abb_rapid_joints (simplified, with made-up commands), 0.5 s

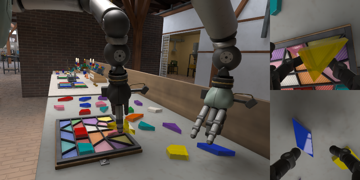R joints 90 26 -116 53 -71 16 -74, 652 -307 74, -4 -1 -100, -97 -23 4, 52, tips 0 -36 145, 23 102 129, 0 34 147, -23 102 129. L joints 96 -16 -115 89 -72 -1 -103, 423 -107 74, 15 12 -98, -46 -87 -18, 41, tips 0 32 145, 23 -78 145, 0 -27 146, -23 -80 145. Torso joints 850. Base. Camera 156 -595 298, 54 82 -19, 84 -54 5
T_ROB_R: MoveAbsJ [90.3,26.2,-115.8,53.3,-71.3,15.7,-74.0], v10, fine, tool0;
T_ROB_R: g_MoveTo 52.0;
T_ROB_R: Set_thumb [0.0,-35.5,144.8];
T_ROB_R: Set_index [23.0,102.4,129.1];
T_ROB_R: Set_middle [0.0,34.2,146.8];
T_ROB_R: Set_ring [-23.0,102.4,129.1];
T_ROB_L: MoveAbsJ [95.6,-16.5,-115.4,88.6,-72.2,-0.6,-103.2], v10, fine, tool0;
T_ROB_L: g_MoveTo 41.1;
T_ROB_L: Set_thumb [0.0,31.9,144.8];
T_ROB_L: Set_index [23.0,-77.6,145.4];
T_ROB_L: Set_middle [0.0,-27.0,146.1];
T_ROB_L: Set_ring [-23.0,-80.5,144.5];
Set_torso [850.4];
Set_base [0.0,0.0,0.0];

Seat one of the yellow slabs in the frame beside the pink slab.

T_ROB_R: MoveAbsJ [90.4,26.2,-115.9,53.2,-71.4,15.7,-74.1], v10, fine, tool0;
T_ROB_R: g_MoveTo 52.6;
T_ROB_R: Set_thumb [0.0,-35.9,144.9];
T_ROB_R: Set_index [23.0,102.5,129.0];
T_ROB_R: Set_middle [0.0,33.9,146.8];
T_ROB_R: Set_ring [-23.0,102.5,129.0];
T_ROB_L: MoveAbsJ [93.8,-17.6,-117.4,86.8,-71.2,-2.0,-103.5], v40, fine, tool0;
T_ROB_L: g_MoveTo 26.2;
T_ROB_L: Set_thumb [0.0,20.5,141.7];
T_ROB_L: Set_index [23.0,-78.2,145.1];
T_ROB_L: Set_middle [0.0,-12.0,141.8];
T_ROB_L: Set_ring [-23.0,-80.4,144.6];
